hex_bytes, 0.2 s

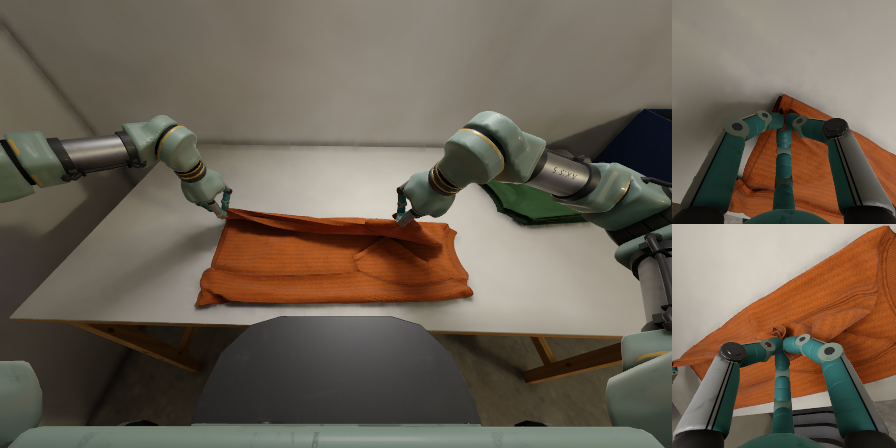R 159 383 373, -18 92 36, 41 40 -82, 1, tips 0 -9 144, 7 3 144, -8 2 144. L -323 457 461, 0 98 19, 50 -17 85, 2, tips 0 9 144, 7 -3 144, -9 -5 144. Base. Head 0 48. Camera 1319, 0 75 67, 100 0 0

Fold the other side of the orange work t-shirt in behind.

8467497C18208047FBE7080080080080080080080080080081E8227F281B7EB802EBF800800800800800800800800800800800800800800
